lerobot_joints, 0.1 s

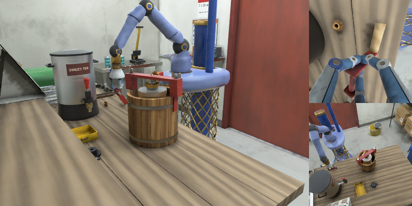R joints 18 39 8 106 -11 35 -145, 506 -95 882, 0 -2 -100, -80 60 -1, 3, tips 0 -6 145, 4 3 145, -16 7 147. Torso joints 576. Base. Camera 1191 1164 1266, -58 -75 -31, -79 61 -2
{"j1.pos": 17.7, "j2.pos": 38.8, "j3.pos": 8.1, "j4.pos": 106.4, "j5.pos": -11.0, "j6.pos": 35.2, "j7.pos": -145.3, "grip.pos": 2, "thumb_x.pos": 0.0, "thumb_y.pos": -6.0, "thumb_z.pos": 145.1, "index_x.pos": 3.9, "index_y.pos": 3.1, "index_z.pos": 145.4, "middle_x.pos": -16.3, "middle_y.pos": 6.8, "middle_z.pos": 146.8, "t1.pos": 576.1, "forward.pos": 0.0, "left.pos": 0.0, "turn_left.pos": 0.0}

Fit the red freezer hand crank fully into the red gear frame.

{"j1.pos": 17.6, "j2.pos": 38.5, "j3.pos": 8.2, "j4.pos": 106.3, "j5.pos": -10.7, "j6.pos": 35.9, "j7.pos": -145.1, "grip.pos": 14, "thumb_x.pos": 0.0, "thumb_y.pos": 13.5, "thumb_z.pos": 131.5, "index_x.pos": -21.4, "index_y.pos": -12.2, "index_z.pos": 123.5, "middle_x.pos": 14.7, "middle_y.pos": -8.3, "middle_z.pos": 125.7, "t1.pos": 576.3, "forward.pos": 0.0, "left.pos": 0.0, "turn_left.pos": 0.0}
